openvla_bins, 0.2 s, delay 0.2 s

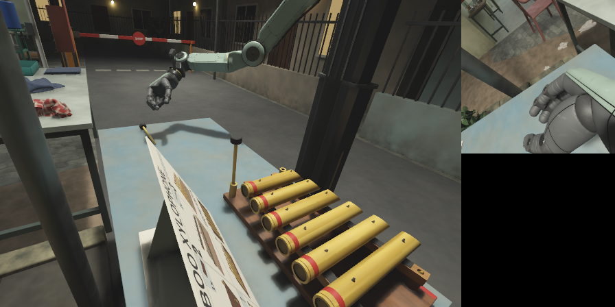R -290 -211 915, 23 82 -52, -94 33 10, 30, tips 20 31 149, 31 80 150, 8 80 150, -14 49 79. Base. Camera 463, 9 -88 -48

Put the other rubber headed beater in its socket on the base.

112 120 139 160 97 145 66 128 128 128 128 128 128 128 128 128 128 128 128 128 128 128
